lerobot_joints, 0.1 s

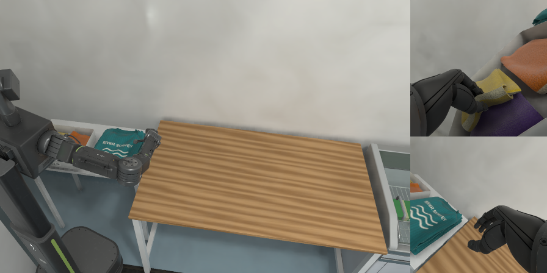R joints 41 86 -60 107 114 -27 -29, 473 -323 329, 10 24 -97, 85 48 21, 27, tips 13 19 105, 18 59 106, 3 59 105, -10 59 102, -23 61 92. L joints 18 65 -98 105 -48 -74 138, 309 371 76, 40 14 -91, -86 -29 -42, 7, tips 10 -22 106, 18 -43 106, 3 -42 106, -10 -39 102, -23 -40 92. Torso joints 929. Base. Camera -519 -1106 1651, 63 29 -72, 44 -90 3
{"right_j1.pos": 40.7, "right_j2.pos": 86.1, "right_j3.pos": -60.4, "right_j4.pos": 106.7, "right_j5.pos": 114.1, "right_j6.pos": -27.3, "right_j7.pos": -29.3, "right_grip.pos": 33, "right_thumb_x.pos": 13.0, "right_thumb_y.pos": 19.3, "right_thumb_z.pos": 104.9, "right_index_x.pos": 17.9, "right_index_y.pos": 58.8, "right_index_z.pos": 105.7, "right_middle_x.pos": 3.2, "right_middle_y.pos": 58.8, "right_middle_z.pos": 105.5, "right_ring_x.pos": -10.3, "right_ring_y.pos": 59.0, "right_ring_z.pos": 101.7, "right_little_x.pos": -22.9, "right_little_y.pos": 60.9, "right_little_z.pos": 91.5, "left_j1.pos": 18.0, "left_j2.pos": 65.3, "left_j3.pos": -97.8, "left_j4.pos": 104.6, "left_j5.pos": -47.8, "left_j6.pos": -74.4, "left_j7.pos": 138.0, "left_grip.pos": 9, "left_thumb_x.pos": 10.5, "left_thumb_y.pos": -22.5, "left_thumb_z.pos": 106.0, "left_index_x.pos": 17.8, "left_index_y.pos": -42.7, "left_index_z.pos": 105.7, "left_middle_x.pos": 3.2, "left_middle_y.pos": -42.4, "left_middle_z.pos": 105.8, "left_ring_x.pos": -10.5, "left_ring_y.pos": -38.9, "left_ring_z.pos": 102.3, "left_little_x.pos": -23.2, "left_little_y.pos": -39.7, "left_little_z.pos": 91.9, "t1.pos": 928.6, "forward.pos": 0.0, "left.pos": 0.0, "turn_left.pos": 0.0}

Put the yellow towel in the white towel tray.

{"right_j1.pos": 40.7, "right_j2.pos": 86.1, "right_j3.pos": -60.4, "right_j4.pos": 106.7, "right_j5.pos": 114.2, "right_j6.pos": -27.3, "right_j7.pos": -29.4, "right_grip.pos": 33, "right_thumb_x.pos": 12.9, "right_thumb_y.pos": 19.3, "right_thumb_z.pos": 104.9, "right_index_x.pos": 17.8, "right_index_y.pos": 58.8, "right_index_z.pos": 105.7, "right_middle_x.pos": 3.3, "right_middle_y.pos": 58.0, "right_middle_z.pos": 105.5, "right_ring_x.pos": -10.3, "right_ring_y.pos": 58.9, "right_ring_z.pos": 101.7, "right_little_x.pos": -22.9, "right_little_y.pos": 60.9, "right_little_z.pos": 91.5, "left_j1.pos": 18.0, "left_j2.pos": 65.7, "left_j3.pos": -97.8, "left_j4.pos": 105.2, "left_j5.pos": -47.5, "left_j6.pos": -74.0, "left_j7.pos": 138.0, "left_grip.pos": 11, "left_thumb_x.pos": 12.5, "left_thumb_y.pos": -22.5, "left_thumb_z.pos": 105.0, "left_index_x.pos": 17.8, "left_index_y.pos": -52.7, "left_index_z.pos": 107.7, "left_middle_x.pos": 3.2, "left_middle_y.pos": -52.4, "left_middle_z.pos": 106.8, "left_ring_x.pos": -11.5, "left_ring_y.pos": -50.9, "left_ring_z.pos": 103.3, "left_little_x.pos": -26.2, "left_little_y.pos": -52.7, "left_little_z.pos": 93.9, "t1.pos": 928.6, "forward.pos": 0.0, "left.pos": -0.1, "turn_left.pos": 0.0}
